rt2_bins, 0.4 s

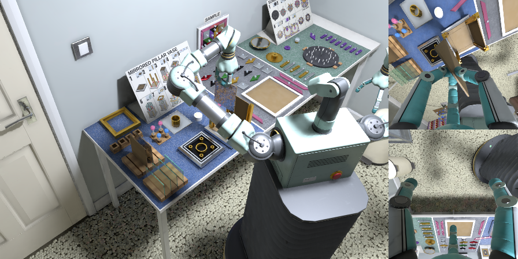R 304 -452 254, 0 0 -100, 0 100 0, 142, tips 0 -82 147, 71 41 147, -71 41 147. L 454 216 331, 3 -2 -100, 57 -82 4, 0, tips 0 11 146, 6 -4 145, -5 -4 146. Base. Camera -705 610 1329, 67 -15 -73, -21 -98 1

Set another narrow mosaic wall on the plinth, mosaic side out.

0 128 128 128 128 128 128 0 128 128 128 128 128 128 128 128 128 128 129 123 127 128 127 244 128 128 128 128 128 128 128 128 128 128 128 128
